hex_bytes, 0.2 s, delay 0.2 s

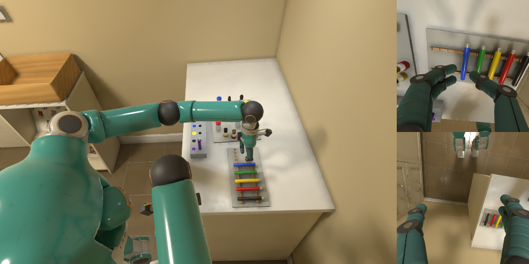R -76 591 219, 0 100 0, -20 0 98, 126, tips 0 -75 146, 12 74 147, -12 74 147. L 134 781 560, 0 100 0, 8 0 -100, 22, tips 0 20 145, 12 -19 146, -12 -19 146. Base. Camera 1670, -6 75 66, 100 7 0

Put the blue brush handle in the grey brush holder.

80080080080080080000080080080080080080080080080080C80B8348087CF827D49800800800800800800800800800800800800
